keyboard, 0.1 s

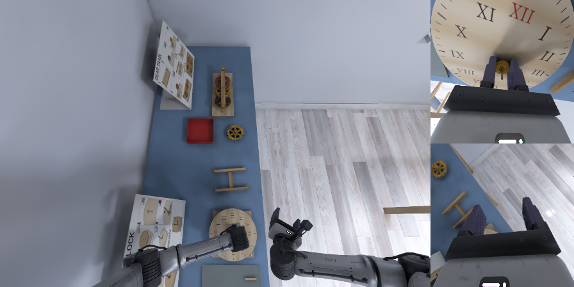R 266 751 -11, 38 64 66, 87 0 -50, 71. L 81 932 -80, -1 100 -1, -10 1 100, 24. Base. Head 0 69. Camera 984, 0 93 36, 100 0 0

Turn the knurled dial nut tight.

L> e12 x24
